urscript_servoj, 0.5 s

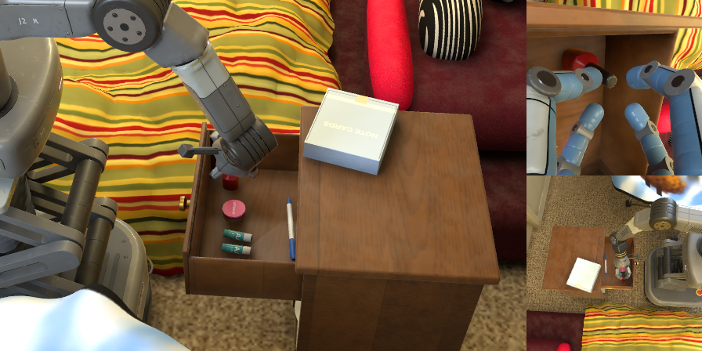R joints 5 74 77 48 55 -96, 413 103 91, -16 62 -77, 64 66 40, 29, tips 0 -21 123, 21 0 123, 0 21 123, -21 0 123. Torso joints 47. Camera 499 -915 1126, -2 69 -73, 100 5 2
servoj([0.0922, 1.3000, 1.3522, 0.8315, 0.9605, -1.6669])
rq_move(195)
set_thumb([0.000, -0.021, 0.123])
set_index([0.021, 0.000, 0.123])
set_middle([0.000, 0.021, 0.123])
set_ring([-0.021, 0.000, 0.123])
set_torso([0.047])

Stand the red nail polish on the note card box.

servoj([0.0706, 1.3763, 1.3075, 0.8641, 0.9302, -1.6894])
rq_move(196)
set_thumb([0.000, -0.022, 0.123])
set_index([0.022, 0.000, 0.123])
set_middle([0.000, 0.022, 0.123])
set_ring([-0.022, 0.000, 0.123])
